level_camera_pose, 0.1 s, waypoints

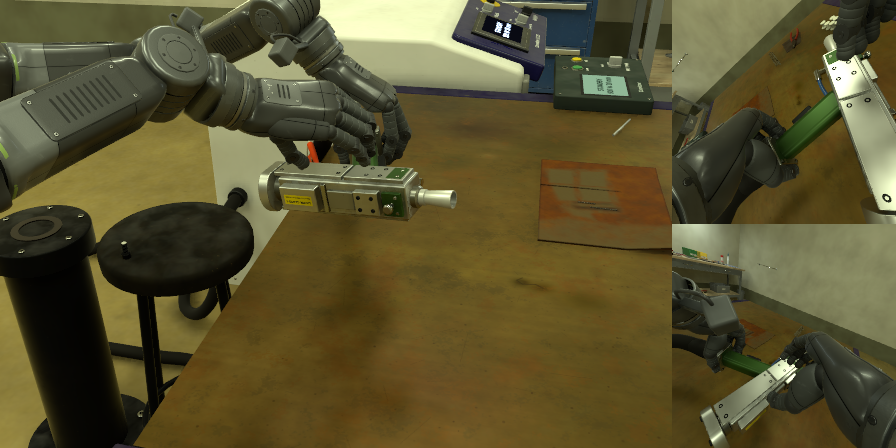R -16 337 764, 29 85 44, 94 -33 1, 55, tips 15 12 124, 21 82 125, 4 81 125, -12 82 122, -27 84 109. L 32 409 900, 1 100 0, -99 1 17, 38, tips 15 -17 125, 21 -67 125, 4 -74 126, -13 -64 122, -27 -66 109. Camera 572, -1 50 87, 100 3 0
R496584441529585544594467501055t500500500i500500500m500500500r500500500l500500500 L508602475501600500401501517038t500500500i500500500m500500500r500500500l500500500

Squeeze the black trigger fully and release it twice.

R500585451530585544595468498055m500499500l500501500 L508601475500600500402500517024t498467490i499518494m500512496
